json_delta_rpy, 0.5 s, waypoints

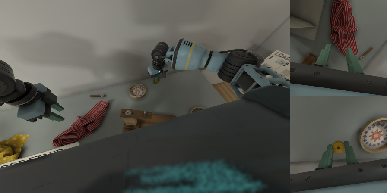R 551 -212 94, 1 -1 -100, -17 99 -1, 27. L 391 267 217, 0 0 -100, 99 16 0, 38. Base. Head -16 57. Camera 150 -19 579, 52 -15 -84, -28 -96 0

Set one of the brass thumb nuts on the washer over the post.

{"right": {"position": {"x": -115.3, "y": 132.4, "z": 96.1}, "rotation": {"roll": -0.1, "pitch": 0.6, "yaw": 27.0}, "grip": 0.13}, "left": {"position": {"x": 0.0, "y": 0.0, "z": 0.1}}, "base": {"forward": -0.1, "left": 0.0, "turn_left": 0.0}}
